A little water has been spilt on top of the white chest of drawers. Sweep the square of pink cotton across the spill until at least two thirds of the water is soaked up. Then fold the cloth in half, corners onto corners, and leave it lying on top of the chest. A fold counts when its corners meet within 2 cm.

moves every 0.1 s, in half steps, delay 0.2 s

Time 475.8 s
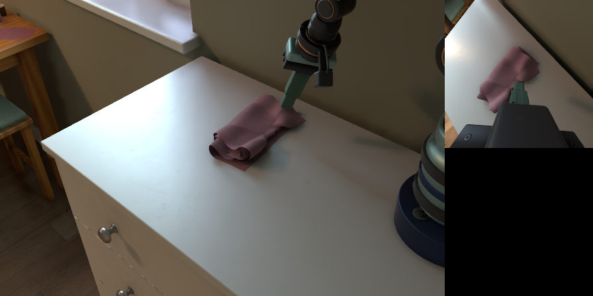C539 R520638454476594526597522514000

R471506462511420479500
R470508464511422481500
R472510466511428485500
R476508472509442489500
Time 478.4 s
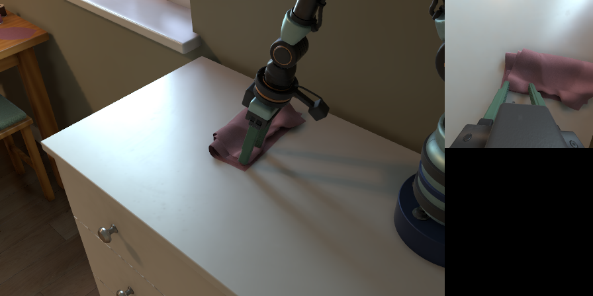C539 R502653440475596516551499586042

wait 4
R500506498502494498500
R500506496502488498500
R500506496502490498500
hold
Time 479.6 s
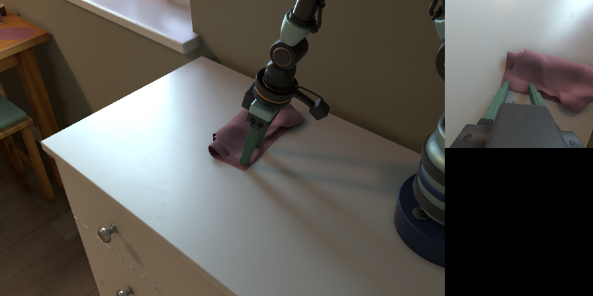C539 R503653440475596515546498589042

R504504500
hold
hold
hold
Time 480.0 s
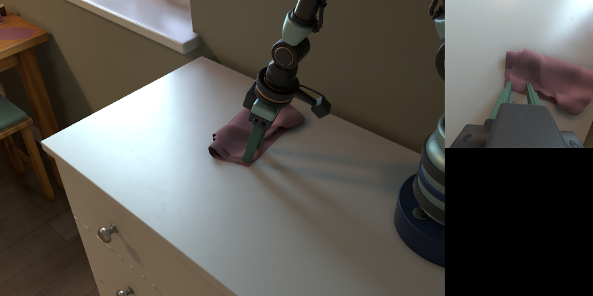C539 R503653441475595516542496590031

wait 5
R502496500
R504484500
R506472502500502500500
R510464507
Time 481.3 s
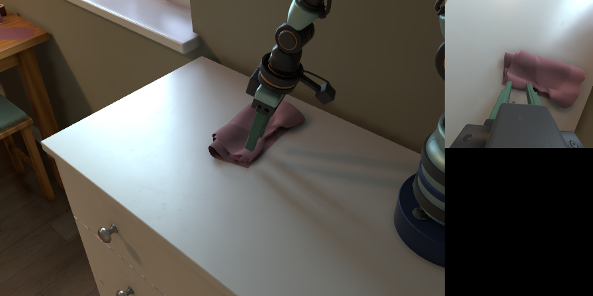C539 R505645442475595517544496589031

R508488507
hold
hold
R494502496496520506469
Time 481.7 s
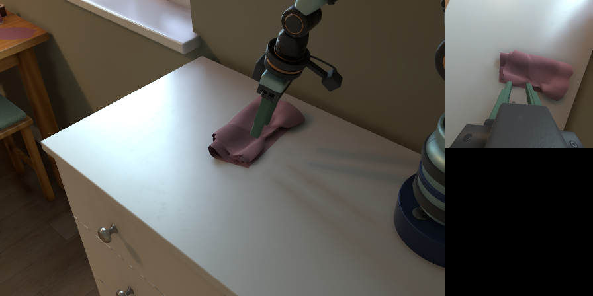C539 R508641444476595517547496588031

R487502489491540513500
R479504483485558519500
R475504478480572525500
R474506474476578528500
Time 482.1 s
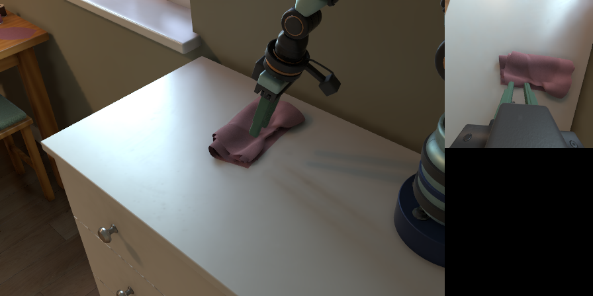C539 R506642442473595518563503578000

R476506474474580528500
R477508478472580528500
R481510483470580526500
R485512485468578524500
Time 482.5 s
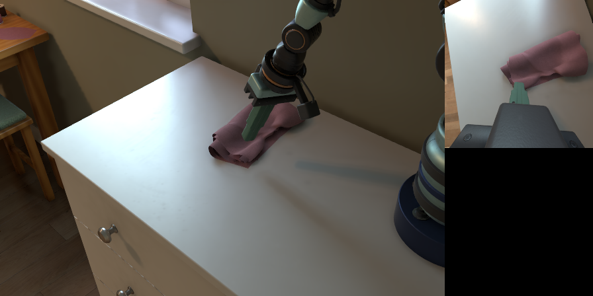C539 R501643438466592520591527530000

R491512489469574520500
R494510494475560514500
R498508498481542511500
R498504500492522505500
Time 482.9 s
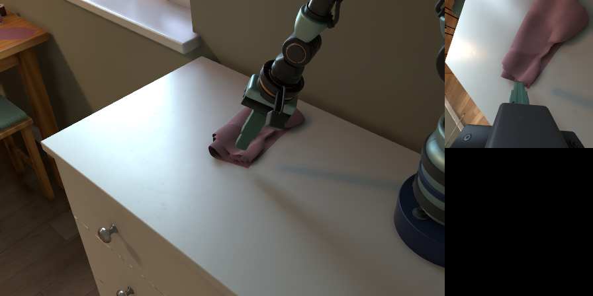C539 R498645436462590520586542472000

R500502500496508502500
hold
hold
R500510500
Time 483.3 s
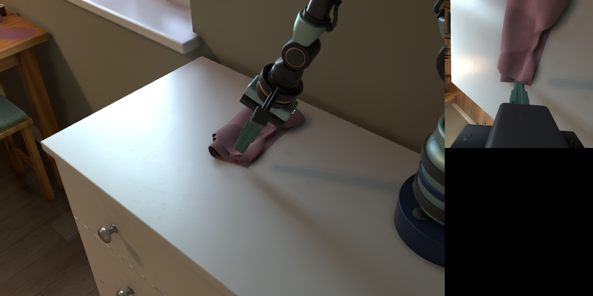C539 R498646436462590520580543457000

R500520500
R500526500
R500526500
R500522500
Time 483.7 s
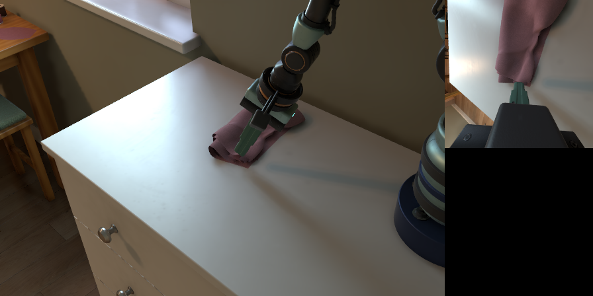C539 R498649435462590520580543457000

R500516500
R504508500
R510506499500502500500
R512506499
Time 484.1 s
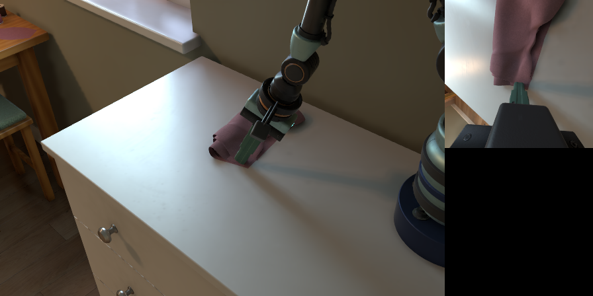C539 R498653436462590520580543457000

R514506499
R512506499
hold
hold
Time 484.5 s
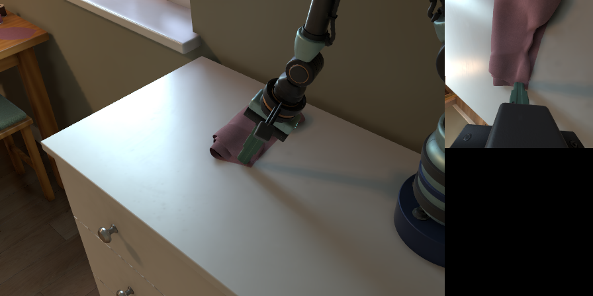C539 R500653436462590521579544457000

hold
hold
hold
hold
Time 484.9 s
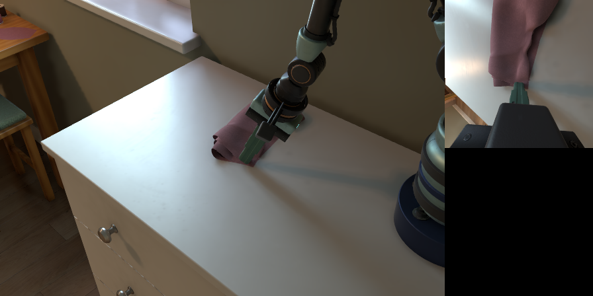C539 R500653436462590521579544457000

hold
R504502498
R504490498498502498500
R504472500498502498500
R508452507498504496500
R519442517496508494500
R537454539496516494500
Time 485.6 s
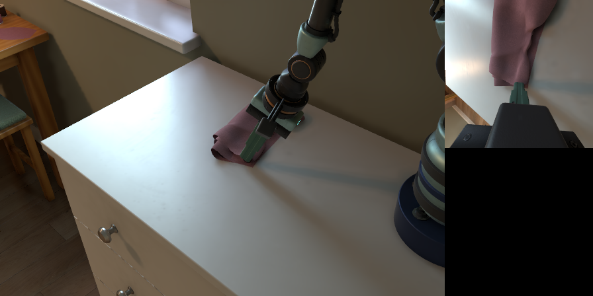C539 R501649436463591521579542456000

R554472556496524494500
R564484567496528494500
R565490569496530494500
R565498569496530496500
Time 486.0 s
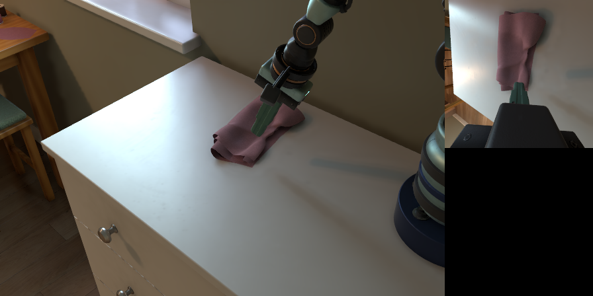C539 R509640444470593522574538444000

R567506569498530498500
R566514567500530498500
R558520560500526500500
R539526543500516500500
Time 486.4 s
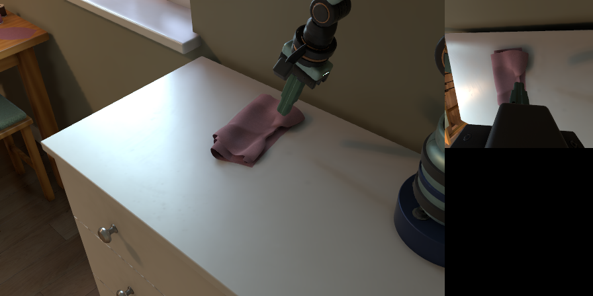C539 R522640457477594526561534429000

R522530524500508500500
R511520511
hold
hold
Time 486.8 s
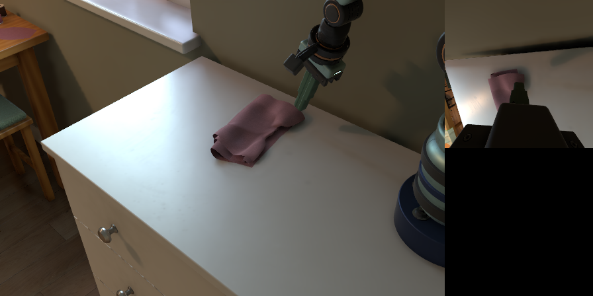C539 R529646464480594528553534423000

R502500502500500500500
hold
R500506500
R500514500502500502500
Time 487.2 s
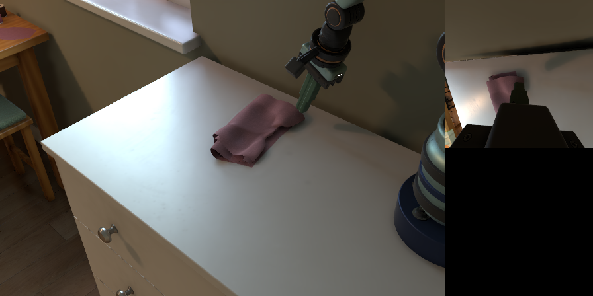C539 R529646464481594528553534423000

R500518502504500502500
R500520506504500502500
R495520510506500504500
R493520514506502504500
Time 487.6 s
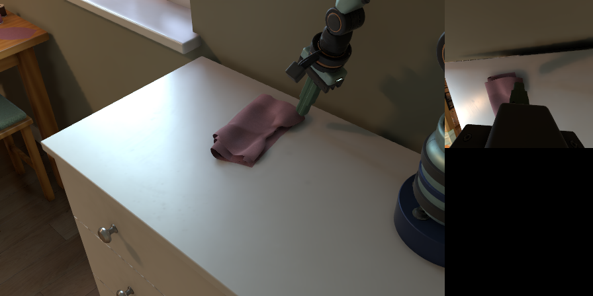C539 R529649465480593530553536423000

R495516512
R495514510504500502500
R498510506
hold
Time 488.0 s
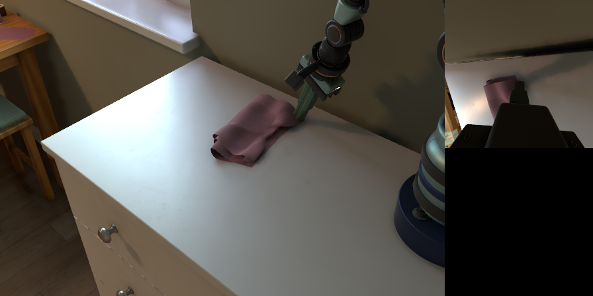C539 R528653467478592533551539424000

hold
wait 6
R502504504500502500500
R501504510
R503504512500502500500
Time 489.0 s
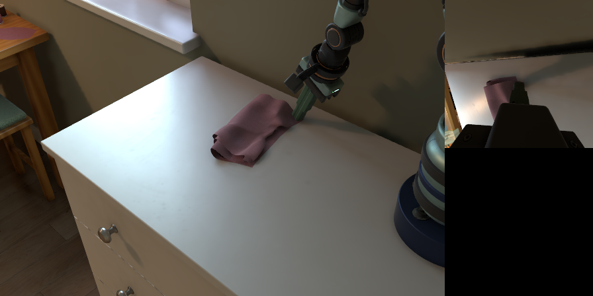C539 R528653468477591534551541424000

R505504512498502500500
hold
hold
R502504502500500500500
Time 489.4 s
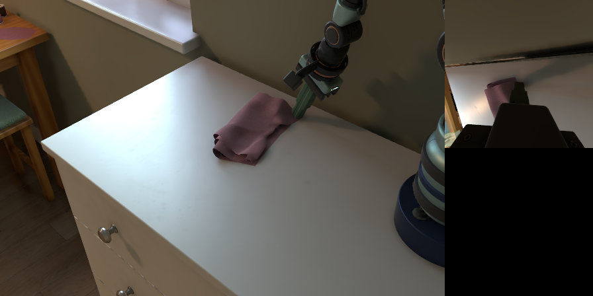C539 R528653470478591534550541424000

hold
hold
R504504500
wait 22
R502502500
hold
R502500504
R499500508
R497500510
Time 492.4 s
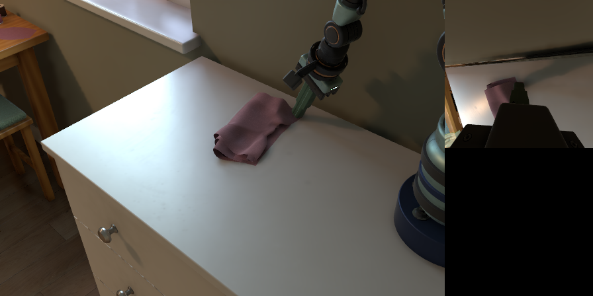C539 R528653470478591534550541424000

R495500508
R498500506
hold
hold
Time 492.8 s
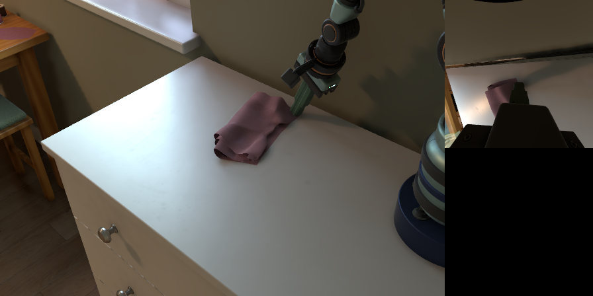C539 R527653472478591534550541424000

hold
hold
hold
hold
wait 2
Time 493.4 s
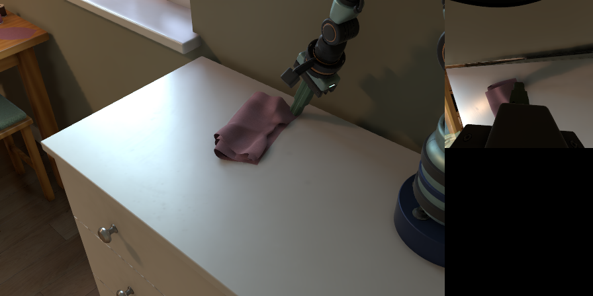C539 R527653472478591534550541424000

hold
R500484500
R498466500498498498500
R494446496500490496500
R485438491505476492500
R469442482511452487500
R456456473517430483500
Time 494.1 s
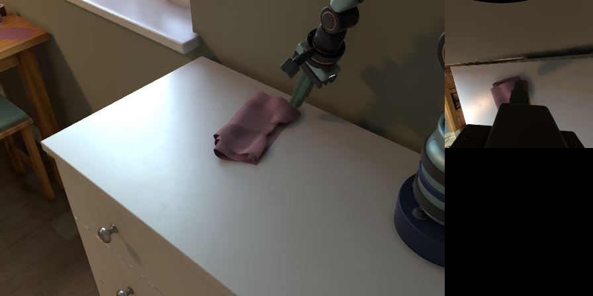C539 R526645471478592533554540426000

R454470471523420480500
R458478473523418480500
R459482477526418478500
R463484479526418478500
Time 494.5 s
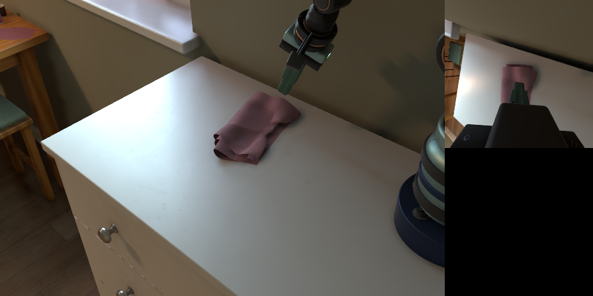C539 R518636466473590533587538468000

R467486480526420478500
R469486480528420476500
R471488482528422478500
R475490484525430480500
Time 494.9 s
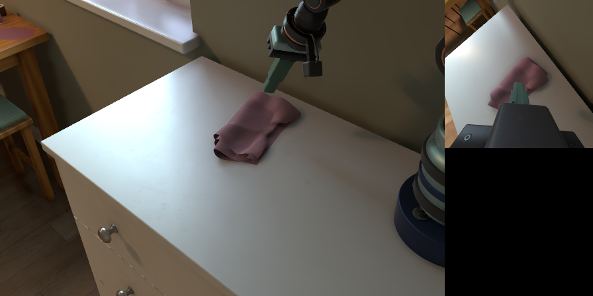C539 R511633462469589532593522529000

R479492489519444483500
R485492491515460489500
R490496493508480495500
hold
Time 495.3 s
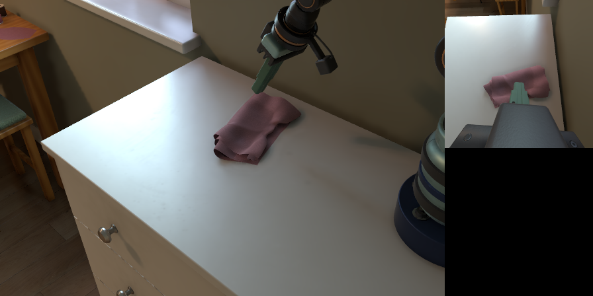C539 R506631460466589532572503570000

hold
R500500500500500500500
hold
R500500500500500500540
R500500500500500500540
R500500500500500500540
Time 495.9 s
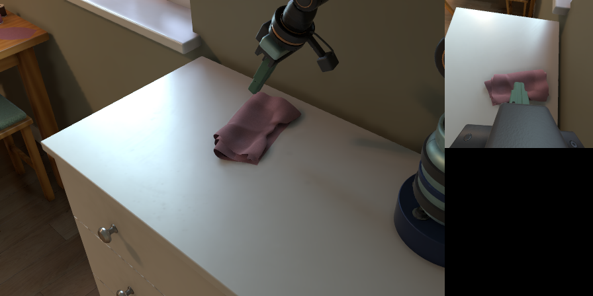C539 R506630459465588532567500574000

R500500500500500500540
R500500500500500500540
R500500500500500500540
hold
